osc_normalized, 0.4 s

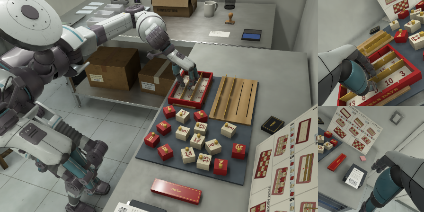R 590 -416 284, -1 0 -100, 100 0 -1, 119, tips 21 -14 152, 30 130 154, 6 130 155. L 657 296 47, 10 -1 -99, -99 5 -10, 14, tips 21 -40 154, 34 -75 155, 9 -75 155. Base. Camera 957 -644 765, -33 69 -65, 93 36 -9

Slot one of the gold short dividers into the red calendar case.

[0.000, 0.000, 0.000, 0.000, 0.000, 0.000, -1.00, 0.000, 0.000, 0.000, 0.000, 0.000, 0.000, 0.000, 0.000, 0.000, 0.002, 0.001, 0.095, 0.000, 0.000, 0.000, 0.76, 0.000, 0.000, 0.000, 0.000, 0.000, 0.000, 0.000, 0.000, 0.000, 0.000, 0.000, 0.000]
